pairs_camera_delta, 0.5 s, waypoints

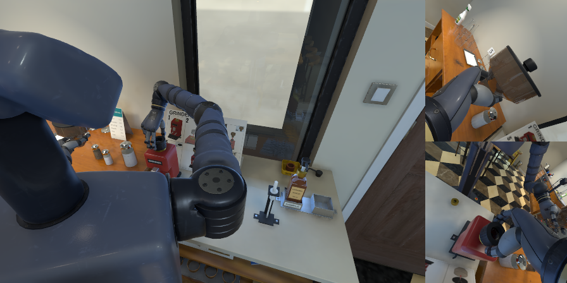R -235 1 881, -2 81 59, -36 55 -76, 66, tips 15 6 125, 24 87 126, 6 87 126, -10 40 66, -21 39 60. L -499 -21 799, 47 -49 74, 88 24 -40, 18, tips 18 -38 124, 24 -80 129, 3 -63 127, -13 -113 120, -31 -111 98. Base. Camera 763, 0 -80 -59

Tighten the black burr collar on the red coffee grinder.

R: position x=+2 y=+0 z=+0 rotation rx=+0.2 ry=-0.9 rz=-1.7 grip=+1 thumb thumb_x=+0 thumb_y=+0 thumb_z=+0 index index_x=+0 index_y=+0 index_z=+0 middle middle_x=+0 middle_y=+0 middle_z=+0 ring ring_x=+0 ring_y=+0 ring_z=+0 little little_x=+0 little_y=+0 little_z=+0 | L: position x=+1 y=+0 z=-1 rotation rx=+0.0 ry=+0.0 rz=+0.1 grip=-15 thumb thumb_x=+3 thumb_y=-19 thumb_z=-6 index index_x=-1 index_y=+11 index_z=-1 middle middle_x=+0 middle_y=+4 middle_z=-1 ring ring_x=+0 ring_y=+0 ring_z=+0 little little_x=+0 little_y=-1 little_z=-1 | base forward=+0 left=+0 turn_left=+0.0
